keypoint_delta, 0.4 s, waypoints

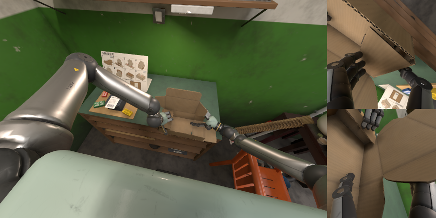R 226 654 412, -77 12 62, 20 -89 42, 126, tips 0 -75 144, 23 74 147, 0 74 147, -23 74 147. L -5 657 380, 17 85 50, -91 32 -24, 74, tips 0 45 145, 23 -51 146, 0 -46 147, -23 -46 146. Base. Head 11 54. Camera 1535, 0 81 58, 100 0 0

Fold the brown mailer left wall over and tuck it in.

R501507497504508498497507500t500479488i500498500m500500500r500500500 L479514515589470534520487475t500478497i500518500m500514499r500514500 B500500500
